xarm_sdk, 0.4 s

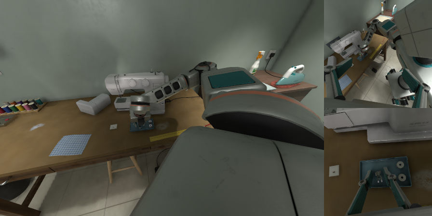R 542 -410 26, 38 -25 -89, -67 -74 -7, 34. L 351 42 549, -10 -78 -62, -92 32 -24, 144. Camera 168 -74 520, 42 -68 -61, -85 -53 0
right.set_servo_cartesian([542.4, -410.4, 26.0, -175.2, -26.8, -44.0])
right.set_gripper_position(202)
left.set_servo_cartesian([351.0, 42.1, 548.6, -158.7, -48.1, -125.4])
left.set_gripper_position(850)

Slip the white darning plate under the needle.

right.set_servo_cartesian([546.0, -406.9, 56.3, -175.4, -27.5, -43.9])
right.set_gripper_position(231)
left.set_servo_cartesian([351.2, 42.0, 548.6, -158.7, -48.1, -125.4])
